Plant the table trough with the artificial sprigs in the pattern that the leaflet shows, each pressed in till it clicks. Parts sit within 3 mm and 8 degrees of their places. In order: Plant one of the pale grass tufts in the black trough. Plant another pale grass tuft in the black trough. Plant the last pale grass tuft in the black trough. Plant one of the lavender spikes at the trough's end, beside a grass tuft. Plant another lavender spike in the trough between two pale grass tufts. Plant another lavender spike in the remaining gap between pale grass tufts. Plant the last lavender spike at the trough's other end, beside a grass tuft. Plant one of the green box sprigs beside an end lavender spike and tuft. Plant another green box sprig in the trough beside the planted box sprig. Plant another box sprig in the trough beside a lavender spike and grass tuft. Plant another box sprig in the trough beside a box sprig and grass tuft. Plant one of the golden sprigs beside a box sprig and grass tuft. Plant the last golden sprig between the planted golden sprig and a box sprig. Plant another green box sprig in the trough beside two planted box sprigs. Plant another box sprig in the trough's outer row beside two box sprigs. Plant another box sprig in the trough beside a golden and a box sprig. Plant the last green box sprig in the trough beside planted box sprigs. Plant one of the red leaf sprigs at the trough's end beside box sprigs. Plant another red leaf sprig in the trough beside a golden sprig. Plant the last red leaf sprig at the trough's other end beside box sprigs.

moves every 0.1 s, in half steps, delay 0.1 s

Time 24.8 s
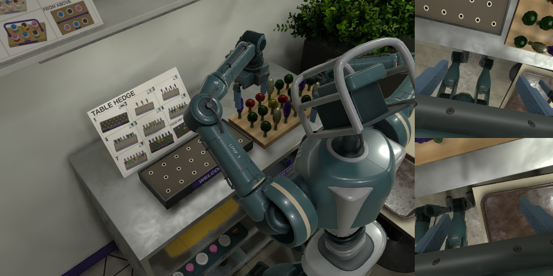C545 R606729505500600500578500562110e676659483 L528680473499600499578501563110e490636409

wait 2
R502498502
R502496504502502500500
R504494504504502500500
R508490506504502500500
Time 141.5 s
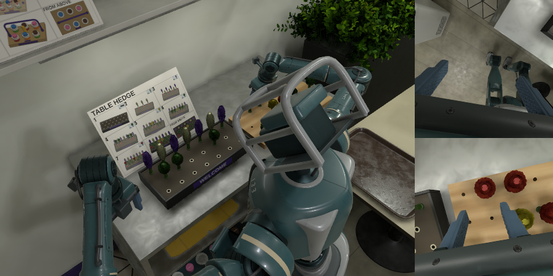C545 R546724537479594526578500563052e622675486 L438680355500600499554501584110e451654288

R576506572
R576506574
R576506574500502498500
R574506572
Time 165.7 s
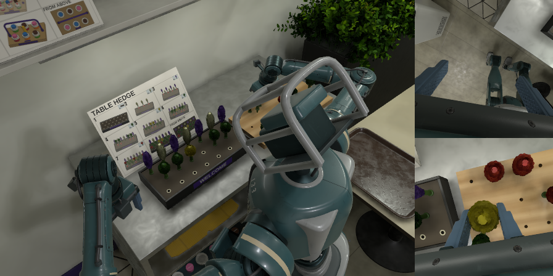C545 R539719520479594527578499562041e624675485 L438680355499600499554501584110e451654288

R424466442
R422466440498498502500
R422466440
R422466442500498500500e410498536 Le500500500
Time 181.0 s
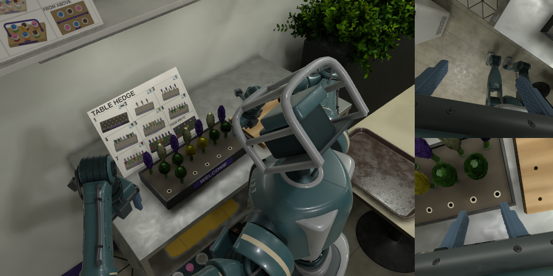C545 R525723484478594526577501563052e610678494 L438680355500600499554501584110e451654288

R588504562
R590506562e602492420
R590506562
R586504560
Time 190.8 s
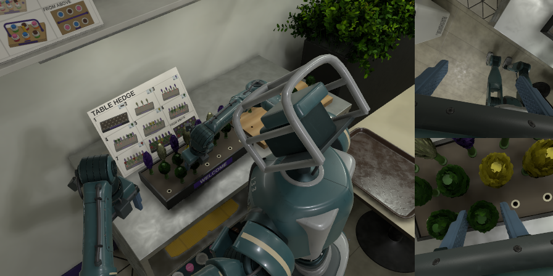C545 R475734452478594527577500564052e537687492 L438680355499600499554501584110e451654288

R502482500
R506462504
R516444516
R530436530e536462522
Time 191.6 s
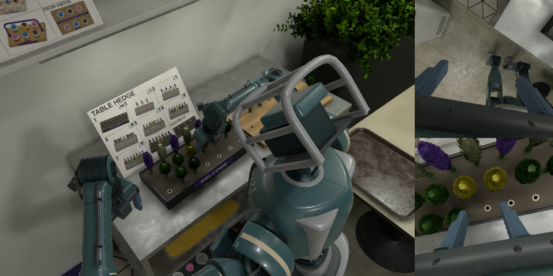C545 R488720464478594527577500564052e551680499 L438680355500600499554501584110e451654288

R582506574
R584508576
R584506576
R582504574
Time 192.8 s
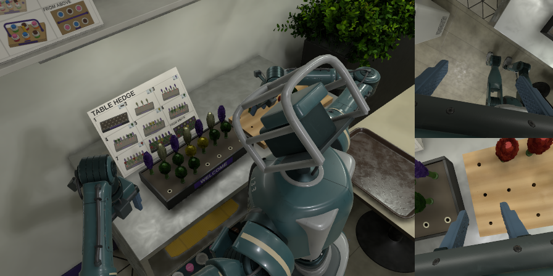C545 R543724513478594526578500563052e626674482 L438680355500600499554501584110e451654288

R584506574
R584506574
R582504574
R584506576502502500500e516502480
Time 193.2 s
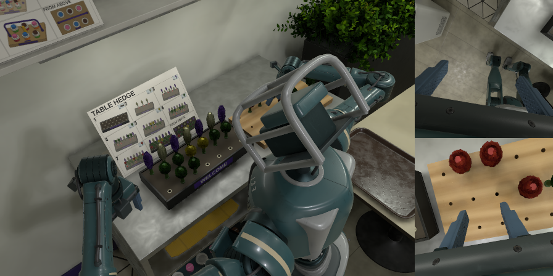C545 R563725531479594526578500562052e635672472 L438680355500600499554501584110e451654288

R582506574e510508488
R584506574
R576506566
R562508556
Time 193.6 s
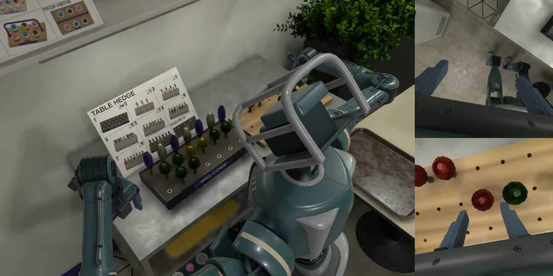C545 R581727546478594527579500562052e637673471 L438680355500600499554501584110e451653287

R546508544
R532508530
R518504514500502498500
hold
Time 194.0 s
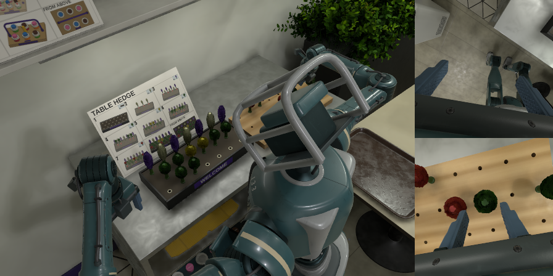C545 R589728553479594527579500562052e636673472 L438680355500600499554501584110e451653287

hold
R498500500
R498502502e500514500 Le500508504
R494514504
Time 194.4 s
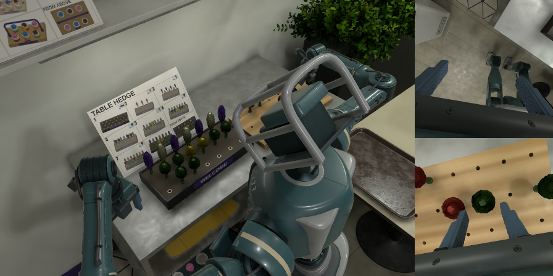C545 R589729553479594527579500561052e635674473 L438680355499600499554501584110e451654288

R492530508
R490542512
R490548514
R490540512
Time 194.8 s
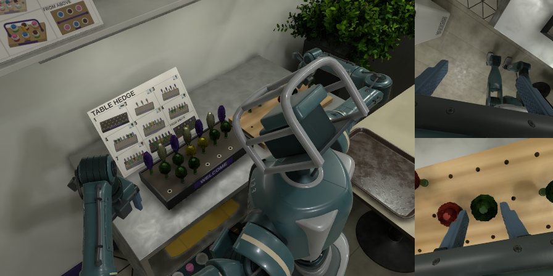C545 R587735555479594527579500561052e634675474 L438680355499600499554501584110e451654288

R494528508
R496516504
hold
hold
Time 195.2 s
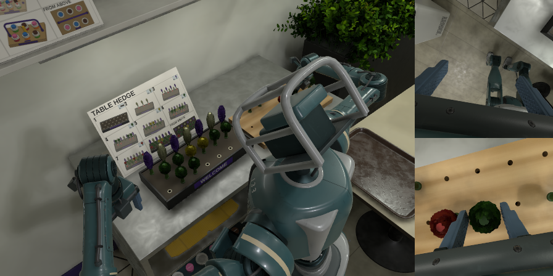C545 R585741557479594527579500561052e632676477 L438680355500600499554501584110e451654288

hold
R502498500500498500460
R500498500500498500460
R500500500500500500460
R500500500500500500490
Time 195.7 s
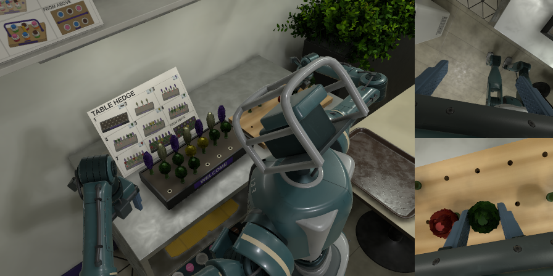C545 R586741557479594527579500562042e632676477 L438680355500600499554501584110e451654288

R500490500500500500490
R500472500500500500490
R496452496500500500490
R490432492500500500490
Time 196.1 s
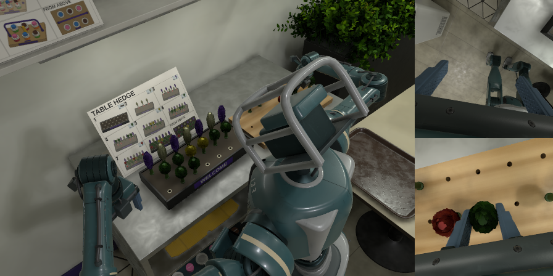C545 R586737557479594527579500562039e632675476 L438680355500600499554501584110e451654288

R480420482
R468416468
R454424454e504502496
R440446442e502506498
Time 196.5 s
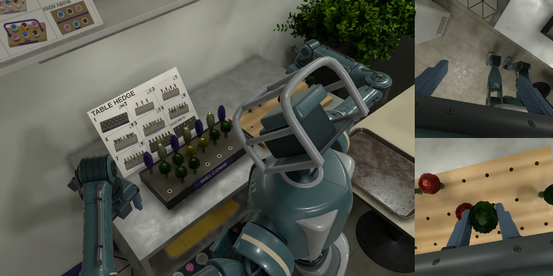C545 R581721552479594527579500562038e633674475 L438680355500600499554501584110e451654288

R430472434
R424494428500498502500
R424508426
R424510426
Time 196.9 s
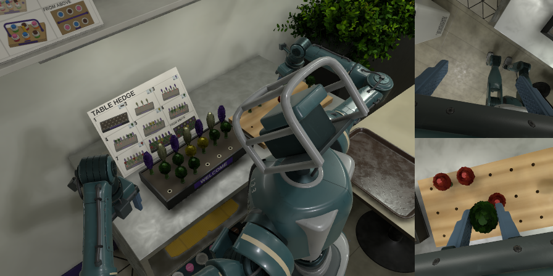C545 R567714538479594528579499562038e634674475 L438680355500600499554501584110e451654288

R422510426
R424512426498498500500
R424510426
R424510426
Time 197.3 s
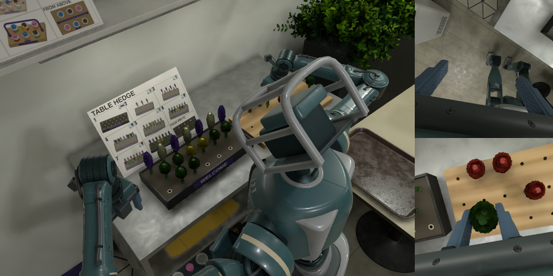C545 R548716520479594527578499563038e628674481 L438680355500600499554501584110e451654288

R422510424
R422510424500498502500
R424510424
R424510424
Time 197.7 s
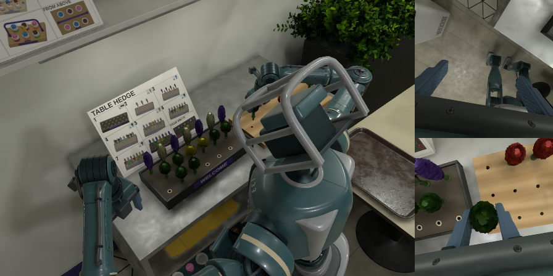C545 R532719504479594527578499563038e615677491 L438680355499600499554501584110e451654288

R422510426498498500500
R424510426e396514544
R424510424e388510536
R424508426500498502500e386510526
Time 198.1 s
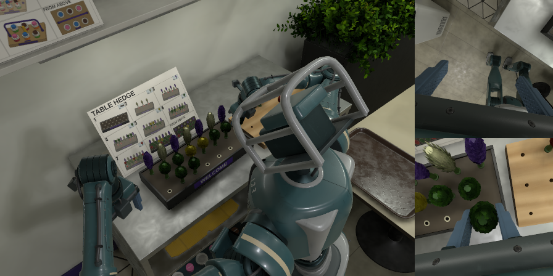C545 R515721488479594526577499564038e592680500 L438680355499600499554501584110e451654288

R428512428
R438516438
R456522456
R476530476
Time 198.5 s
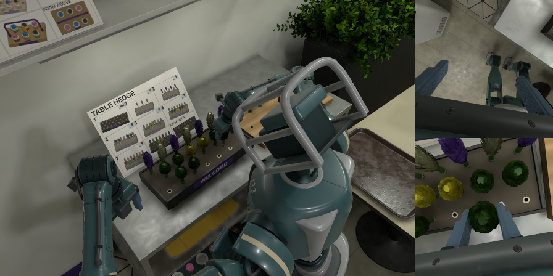C545 R500724473478594526577500564040e571683502 L438680355500600499554501584110e451654288

R492526490
hold
R500502500
hold
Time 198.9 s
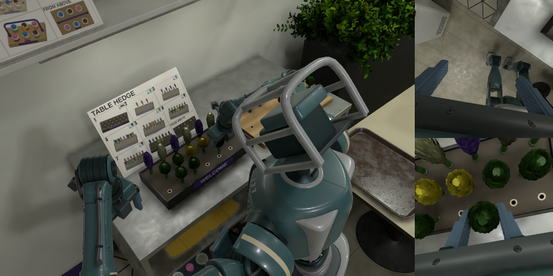C545 R498728471478594526577500564042e570685502 L438680355499600499554501584110e451654288

hold
R500504500
R502510502
R500518504
R498522504
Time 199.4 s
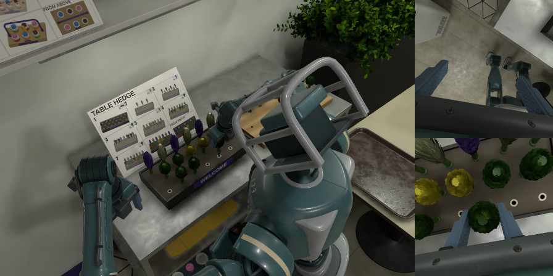C545 R498729472478594526576500564042e570686502 L438680355500600499554501584110e451654288

R498516502
hold
hold
hold
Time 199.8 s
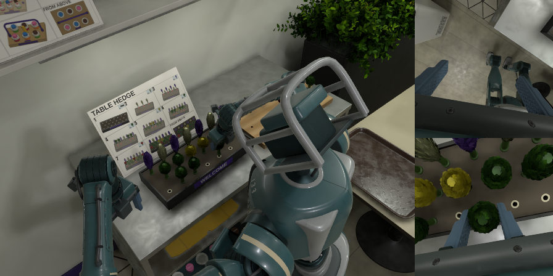C545 R498732472478594526576500564042e570687502 L438680355500600499554501584110e451654288

hold
hold
R498500502
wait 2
R498512502
R500524500
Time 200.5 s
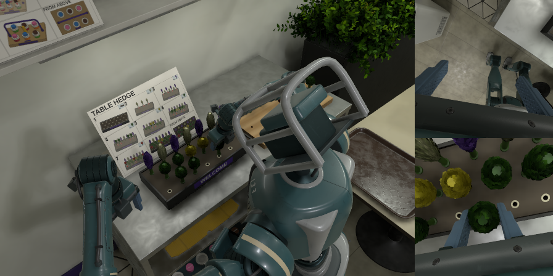C545 R498732472478594526576500564042e570687502 L438680355500600499554501584110e451654288

R500530500
R500528500
R500526500
R500524502
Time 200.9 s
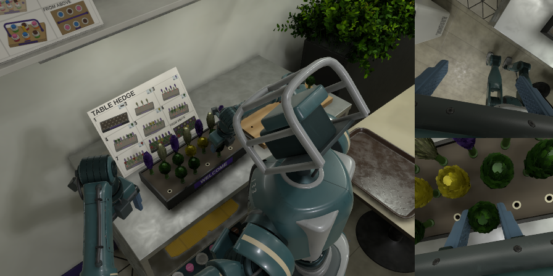C545 R498735472477593528577500564042e570688502 L438679355499600500554501584110e451654288

R500510502
R500498502
R500496502
hold
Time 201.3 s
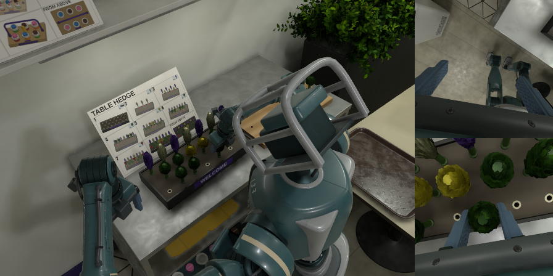C545 R498735472477594527576500564042e570688502 L438680355500600499554501584110e451655288

hold
hold
R498496502498500500510
hold
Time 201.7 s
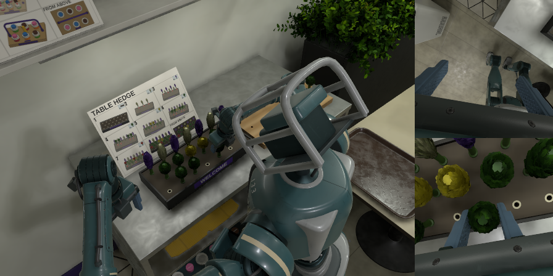C545 R498735472478594527576500564042e570688502 L438680355500600499554501584110e451654288

hold
hold
R502496500500500498500
R502480502
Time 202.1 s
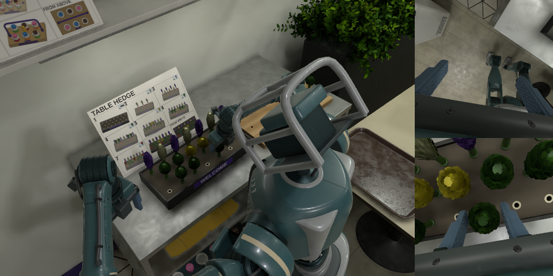C545 R498735472478594526576500564052e571688502 L438680355500600499554501584110e451654288

R506462504
R518444516e524470504
R534436530e550464504
R556452550
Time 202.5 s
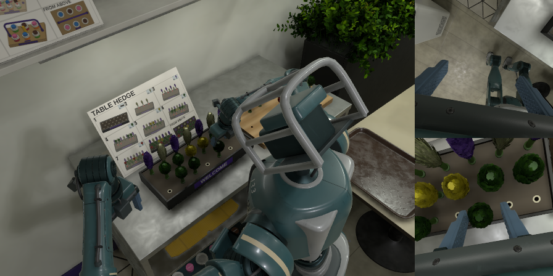C545 R501725475478594526576500564052e572684502 L437680355500600499554501584110e451655288

R574478564
R582496574
R582504574
R584506574500502500500
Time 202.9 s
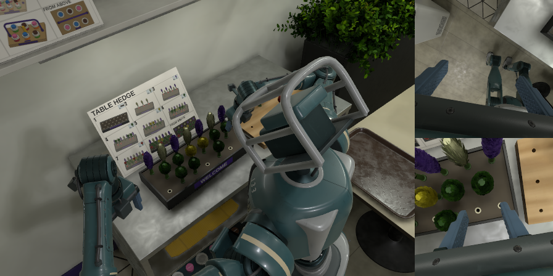C545 R517721488478594526576500565052e595680499 L438680355500600499554501584110e451654288

R586506574
R584504574
R584506576502502498500
R584506576e570490444
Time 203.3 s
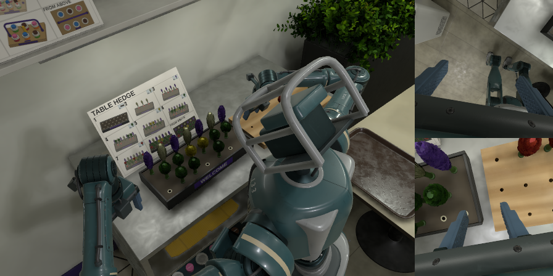C545 R535722504478594526577501564052e620676488 L438680355500600499554501584110e451654288

R584506574e556496448
R584506574
R584506574
R584506572
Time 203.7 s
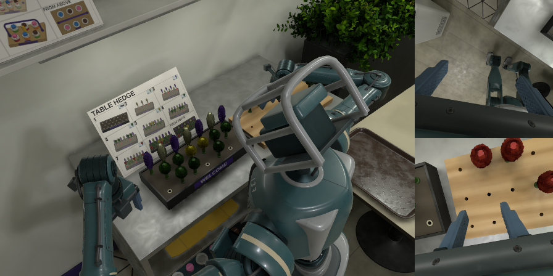C545 R556723523478594527577500563052e634673474 L438680355500600499554501584110e451654288

R584506574500502498500
R586506576e512502484
R584504574e508506490
R584504574e502508498
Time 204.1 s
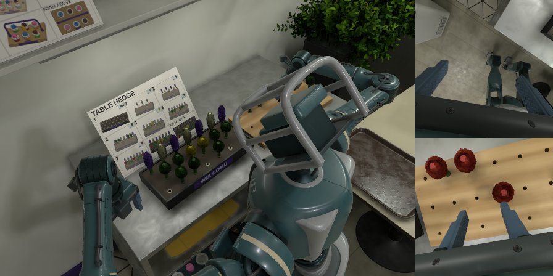C545 R572725537479594526578500563052e637673470 L438680355500600499554501584110e451654288

R584506574
R582506574
R582506574500502498500
R582506574
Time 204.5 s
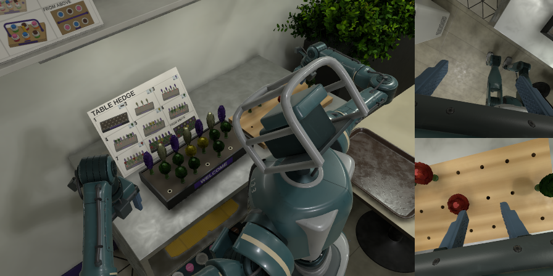C545 R590726553478594527578500563052e636674471 L438680355500600499554501584110e451654288

R582506572
R574506566
R564506556
R546508542
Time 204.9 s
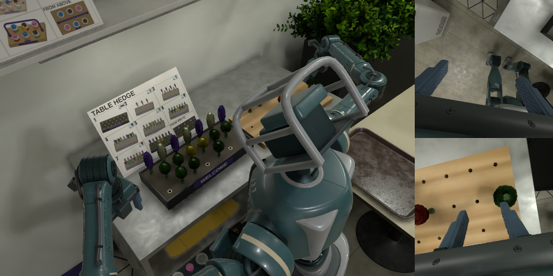C545 R609727569478594526578500562052e629676480 L438680355500600499554501584110e451654288

R532508530
R516504516500502500500
hold
hold
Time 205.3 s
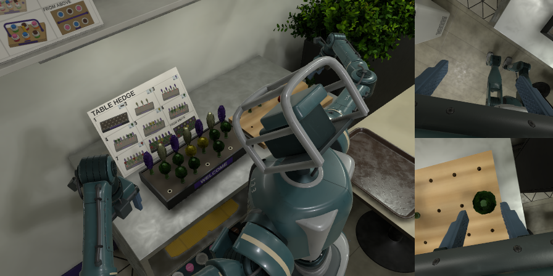C545 R613728573478594527579501562052e625676484 L438680355500600499554501584110e451654288

R498514504
R494530508
R490544512
R490548512
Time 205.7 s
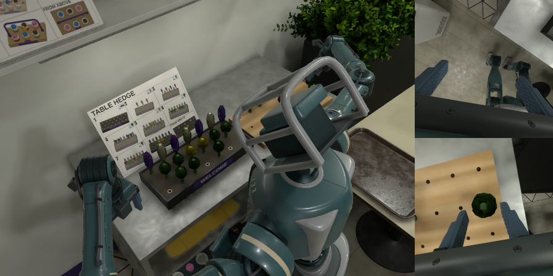C545 R612734575479594527579500561052e623677485 L438680355500600499554501584110e451654288

R490540510
R492528508
R498514504
hold
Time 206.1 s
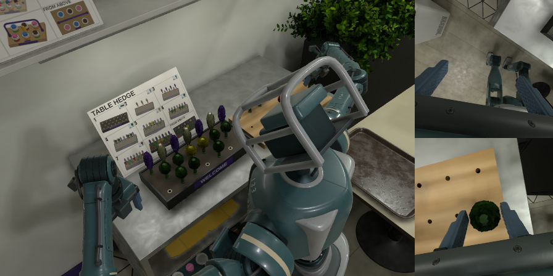C545 R611740576479594527579500561052e620678488 L438680355500600499554501584110e451654288

hold
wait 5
R500500500500500500460
R500500500500500500460
R500500500500500500460
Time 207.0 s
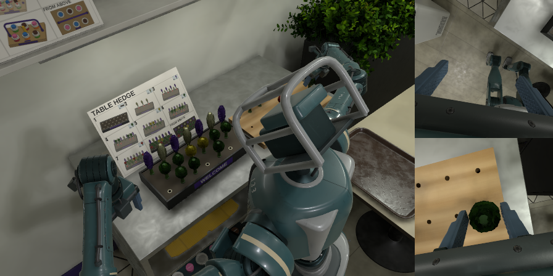C545 R611740576479594527579500561047e620678488 L438680355500600499554501584110e451654288

R500500500500500500460
R500500500500500500490
R500500500500500500490
R500492500500500500490
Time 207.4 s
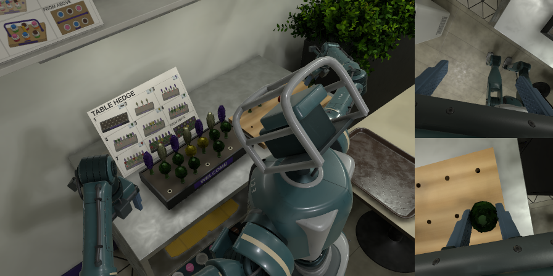C545 R611740576479594527579500561037e620678488 L438680355500600499554501584110e451654288

R500474500500500500490
R494454494
R484438486
R468436470
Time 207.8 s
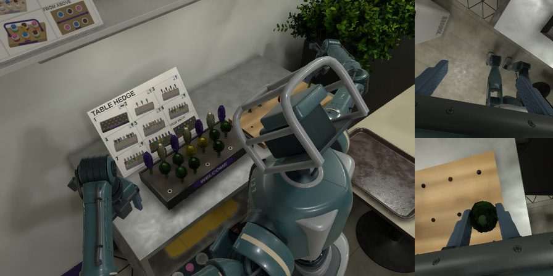C545 R610735576479594527579500561037e621677487 L438680355500600499554501584110e451654288

R446450448e546496460
R432462434502498500500e548498454
R428470430
R426472430
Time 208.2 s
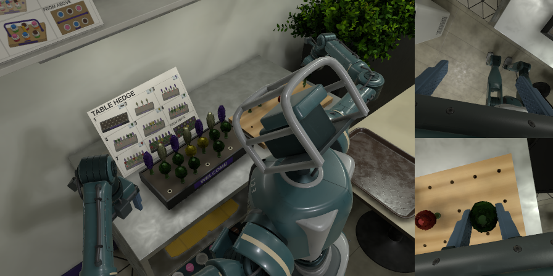C545 R600723566479594528579499562037e630676478 L438680355500600499554501584110e451654288

R422470428
R422472428
R424476428
R424484428498498502500e504504496
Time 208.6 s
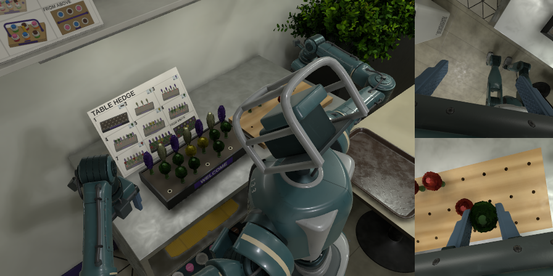C545 R581716549479594528579499562037e636674472 L438680355500600499554501584110e451654288

R422498428
R422508428
R422512426498498500500
R420510426
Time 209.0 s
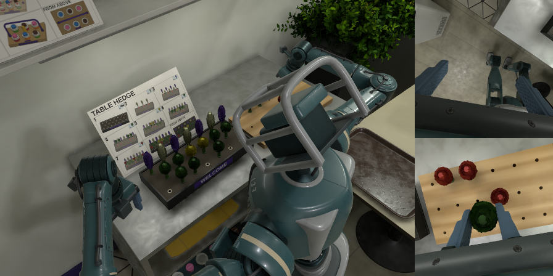C545 R567715535479594528578499562037e635674472 L438680355500600499554501584110e451654288

R422512426
R424512426
R424510428500498502500e466510536
R424510428e456514542
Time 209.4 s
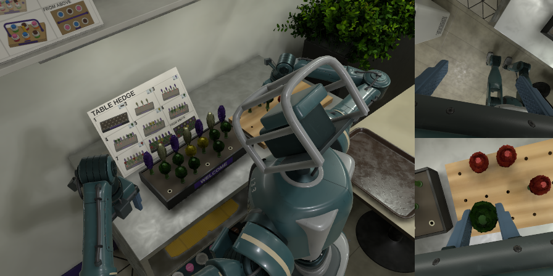C545 R548718517479594527578499563037e629674480 L438680355500600499554501584110e451654288

R422512426
R422512426498498500500
R422510426
R422510426
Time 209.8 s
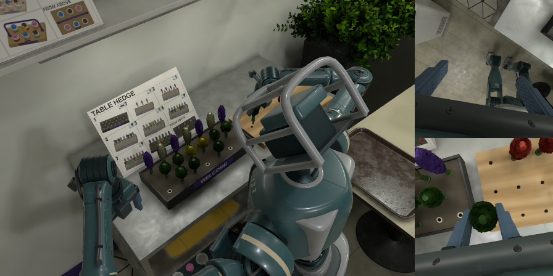C545 R531720501479594527577499564037e615677491 L438680355500600499554501584110e451654288

R424512428
R428514432
R436516438500498502500e404514528
R456522456e436512516
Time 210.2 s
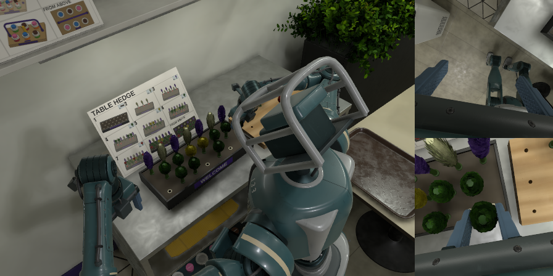C545 R516723487479594527577499564037e598681499 L438680355499600499554501584110e451654288

R476528476e464510506
R492526492
hold
hold
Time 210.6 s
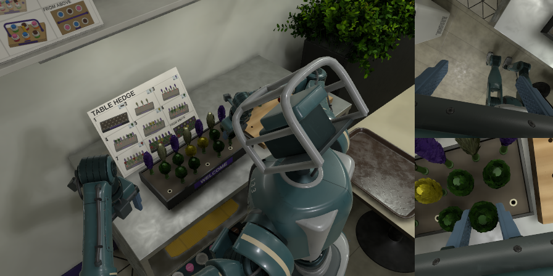C545 R510728481478594527576500565039e588683501 L438680355500600499554501584110e451654288

R500500500
hold
R502502500
R502502500
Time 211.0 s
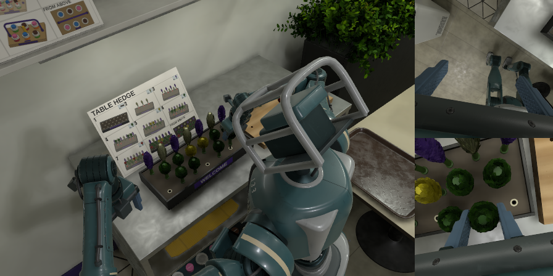C545 R510729481478594527576500565042e589683501 L438680355500600499554501584110e451654288

R502508502
R500520504
R498520504
R498510502
